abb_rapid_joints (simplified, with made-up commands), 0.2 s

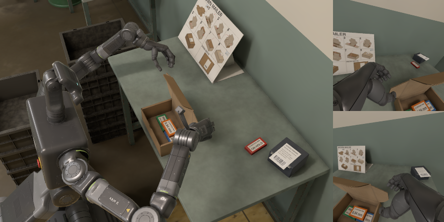R joints 115 66 -89 110 94 -50 65, 532 -182 234, 3 66 -75, 100 -4 0, 60, tips 15 9 124, 21 84 126, 5 84 126, -12 85 122, -27 87 110. L joints 68 45 -25 99 79 -77 51, 570 188 227, -1 -71 -71, -100 2 -1, 39, tips 15 -20 124, 21 -74 125, 4 -74 125, -13 -75 122, -27 -77 109. Torso joints 188. Base. Camera 72 -1005 1415, 25 60 -76, 91 -41 -3
T_ROB_R: MoveAbsJ [115.2,65.8,-89.3,110.2,94.5,-49.6,64.6], v10, fine, tool0;
T_ROB_R: g_MoveTo 59.9;
T_ROB_R: Set_thumb [15.2,9.3,124.4];
T_ROB_R: Set_index [21.5,84.2,125.5];
T_ROB_R: Set_middle [4.5,84.2,125.8];
T_ROB_R: Set_ring [-12.4,85.0,121.6];
T_ROB_R: Set_little [-27.4,87.0,109.5];
T_ROB_L: MoveAbsJ [68.2,45.3,-25.1,99.4,78.8,-77.3,50.8], v10, fine, tool0;
T_ROB_L: g_MoveTo 39.2;
T_ROB_L: Set_thumb [14.8,-20.0,124.4];
T_ROB_L: Set_index [21.2,-74.1,125.2];
T_ROB_L: Set_middle [4.3,-74.4,125.0];
T_ROB_L: Set_ring [-12.7,-74.9,121.9];
T_ROB_L: Set_little [-27.1,-76.7,108.9];
Set_torso [188.3];
Set_base [0.0,0.0,0.0];

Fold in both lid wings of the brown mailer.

T_ROB_R: MoveAbsJ [111.7,64.0,-88.7,105.3,96.7,-45.3,61.8], v200, fine, tool0;
T_ROB_R: g_MoveTo 60.1;
T_ROB_R: Set_thumb [15.3,9.1,124.4];
T_ROB_R: Set_index [21.5,84.7,125.5];
T_ROB_R: Set_middle [4.5,84.8,125.3];
T_ROB_R: Set_ring [-12.4,85.0,121.1];
T_ROB_R: Set_little [-27.2,86.2,109.4];
T_ROB_L: MoveAbsJ [68.2,45.5,-25.0,99.7,78.9,-77.3,51.0], v10, fine, tool0;
T_ROB_L: g_MoveTo 39.4;
T_ROB_L: Set_thumb [14.8,-20.0,124.7];
T_ROB_L: Set_index [21.4,-74.3,125.4];
T_ROB_L: Set_middle [4.3,-73.5,125.5];
T_ROB_L: Set_ring [-12.7,-74.7,121.9];
T_ROB_L: Set_little [-27.2,-76.5,108.9];
Set_base [-0.1,0.0,0.0];
